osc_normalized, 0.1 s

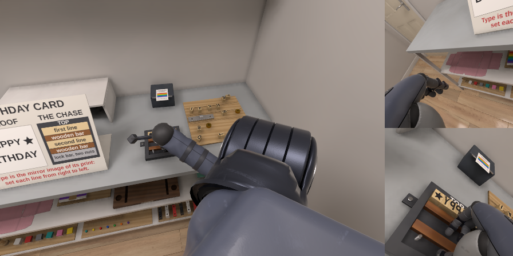R 424 -408 25, 0 0 -100, 63 -78 0, 13, tips 15 27 125, 15 67 125, 7 43 72, -10 41 65, -22 39 58. L 611 228 99, 0 0 -100, -100 0 0, 96, tips 15 12 123, 21 -106 124, 4 -106 125, -13 -107 122, -28 -104 102. Base. Head -60 48. Camera 89 -68 654, 33 -58 -75, -87 -50 0

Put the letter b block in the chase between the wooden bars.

[0.000, 0.000, 0.034, 0.000, 0.000, 0.000, 0.59, 0.000, -0.016, 0.000, 0.000, 0.017, 0.000, 0.000, 0.000, 0.000, 0.000, -0.006, 0.005, 0.000, 0.000, 0.000, 0.000, 0.000, 0.000, 0.000, 0.000, 0.000, -1.00, 0.000, 0.000, 0.000, 0.000, 0.000, 0.000, 0.000, 0.000, 0.000, 0.000, 0.000, 0.000, 0.000, 0.000, 0.000, 0.000, 0.000, 0.000, 0.000, 0.000]
